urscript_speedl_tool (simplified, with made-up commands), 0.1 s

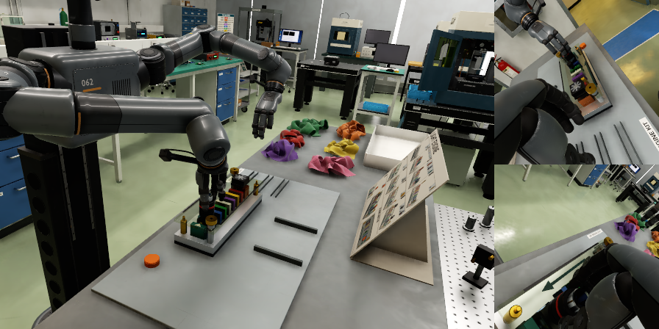R -66 423 735, 1 100 0, 6 0 100, 33, tips 17 21 124, 26 72 124, 6 70 125, -13 40 67. L 72 356 1093, 0 100 0, 28 0 96, 38, tips 17 -19 123, 26 -74 124, 6 -74 125, -13 -40 67. Base. Camera 545, 3 40 92, 100 -7 0

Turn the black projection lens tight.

right: speedl(in_tool([0.000, 0.000, 0.000, 0.00, 0.00, 0.00]), a=5)
right: rq_move(209)
right: set_thumb([0.006, 0.062, -0.019])
right: set_index([-0.005, -0.043, -0.005])
right: set_middle([0.000, -0.035, -0.009])
right: set_ring([0.001, -0.004, -0.017])
left: speedl(in_tool([0.000, 0.000, 0.000, 0.00, 0.00, 0.00]), a=5)
left: rq_move(155)
left: set_thumb([0.000, 0.000, 0.000])
left: set_index([0.000, 0.000, 0.000])
left: set_middle([0.000, 0.000, 0.000])
left: set_ring([0.000, 0.000, 0.000])
set_base([0.000, 0.000, 0.00])
